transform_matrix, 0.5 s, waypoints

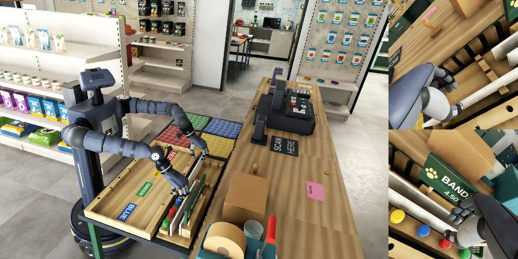R 707 -267 130, 0 0 -100, 100 5 0, 18, tips 15 30 125, 21 63 125, 4 63 125, -12 64 122, -28 66 109. L 676 43 119, 0 0 -100, -100 -4 0, 29, tips 15 -25 124, 21 -69 125, 4 -69 125, -12 -69 122, -28 -71 109. Base. Camera 1049 -1034 929, -31 82 -49, 92 38 5
right matrix: -0.047 0.999 0.005 0.707 0.999 0.047 0.001 -0.267 0.001 0.005 -1.000 0.130; gripper: 0.018; thumb: 0.015 0.030 0.125; index: 0.021 0.063 0.125; middle: 0.004 0.063 0.125; ring: -0.012 0.064 0.122; little: -0.028 0.066 0.109
left matrix: 0.043 -0.999 0.001 0.676 -0.999 -0.043 -0.001 0.043 0.001 -0.001 -1.000 0.119; gripper: 0.029; thumb: 0.015 -0.025 0.124; index: 0.021 -0.069 0.125; middle: 0.004 -0.069 0.125; ring: -0.012 -0.069 0.122; little: -0.028 -0.071 0.109
base: 0.000 0.000 0.000

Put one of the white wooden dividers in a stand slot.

right matrix: -0.037 0.999 0.002 0.722 0.999 0.037 0.002 -0.266 0.002 0.002 -1.000 0.105; gripper: 0.017; middle: 0.004 0.063 0.126
left matrix: 0.043 -0.999 0.000 0.678 -0.999 -0.043 0.000 0.043 0.000 0.000 -1.000 0.097; gripper: 0.014; thumb: 0.015 -0.028 0.124; index: 0.021 -0.065 0.125; middle: 0.004 -0.065 0.125; ring: -0.012 -0.066 0.122; little: -0.028 -0.068 0.109
